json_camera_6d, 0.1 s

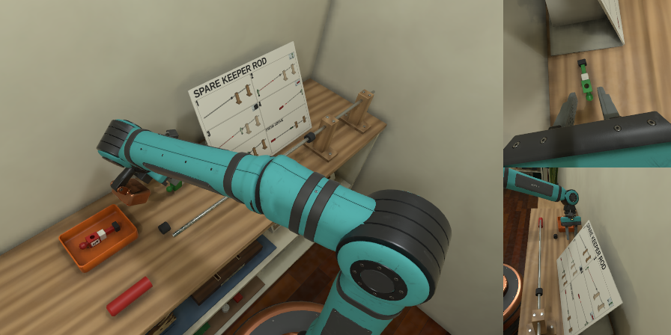R -223 24 928, 20 33 92, 78 51 -35, 38. Base. Camera 799, 10 -66 -75
{"arm": {"position": [-0.223, 0.024, 0.928], "rotation": [0.587, -0.795, 0.155, 0.784, 0.510, -0.355], "gripper": 0.038}, "base": [0.000, 0.000, 0.000]}

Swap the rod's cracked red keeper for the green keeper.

{"arm": {"position": [-0.216, 0.026, 0.945], "rotation": [0.583, -0.798, 0.153, 0.788, 0.508, -0.350], "gripper": 0.038}, "base": [0.000, 0.000, 0.000]}
